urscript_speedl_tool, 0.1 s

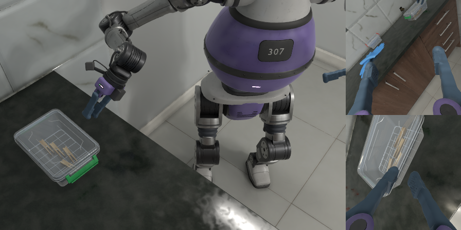R -242 757 692, -60 73 -33, 39 62 68, 20. L 461 646 695, -92 25 -30, -21 32 92, 100. Camera 872, 0 74 67, 100 0 0

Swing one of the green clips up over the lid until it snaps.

speedl(in_tool([-0.148, -0.036, -0.045, 0.18, 0.11, -1.03]), a=5) # right
rq_move(204) # right
speedl(in_tool([0.000, 0.000, 0.000, 0.00, 0.00, 0.00]), a=5) # left
rq_move(0) # left
